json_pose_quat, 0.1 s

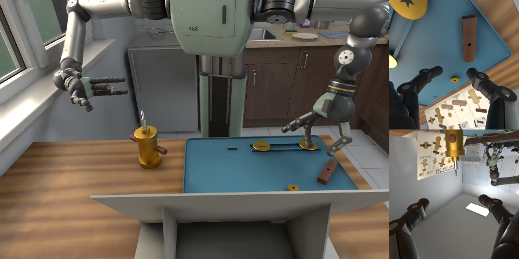R 479 -252 171, 34 94 0, -94 34 -1, 80, tips 0 -50 145, 23 102 129, 0 48 147, -23 102 129. L 422 415 88, 28 -10 -96, 54 84 7, 38, tips 0 30 145, 23 -102 129, 0 -26 147, -23 -102 129. Base. Camera 1038 292 505, -78 -31 -55, -35 94 -3
{"right": {"position": [0.479, -0.252, 0.171], "rotation": [0.579, -0.409, 0.578, 0.405], "gripper": 0.080, "thumb": [0.000, -0.050, 0.145], "index": [0.023, 0.102, 0.129], "middle": [0.000, 0.048, 0.147], "ring": [-0.023, 0.102, 0.129]}, "left": {"position": [0.422, 0.415, 0.088], "rotation": [0.149, 0.283, 0.947, -0.006], "gripper": 0.038, "thumb": [0.000, 0.030, 0.145], "index": [0.023, -0.102, 0.129], "middle": [0.000, -0.026, 0.147], "ring": [-0.023, -0.102, 0.129]}, "base": [0.000, 0.000, 0.000]}

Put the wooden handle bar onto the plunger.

{"right": {"position": [0.479, -0.252, 0.170], "rotation": [0.579, -0.409, 0.577, 0.406]}, "left": {"position": [0.419, 0.449, 0.068], "rotation": [0.150, 0.194, 0.969, -0.028], "thumb": [0.000, 0.029, 0.145], "middle": [0.000, -0.027, 0.147], "ring": [-0.023, -0.103, 0.130]}}
